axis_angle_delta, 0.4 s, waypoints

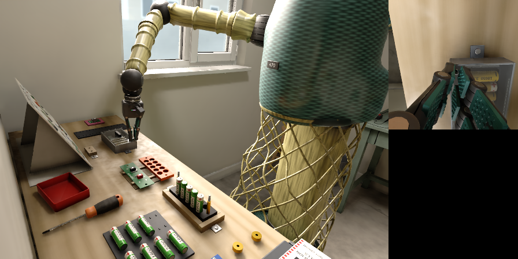R 684 -235 57, 2 -1 -100, 100 -7 2, 8. Base. Camera 872 729 484, -41 -83 -38, -91 42 6

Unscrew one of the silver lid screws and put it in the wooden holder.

position: 0.9 0.5 0.0; rotation: -0.02 0.01 1.00 45.9; gripper: 0.0
base: 0.0 0.0 -0.1
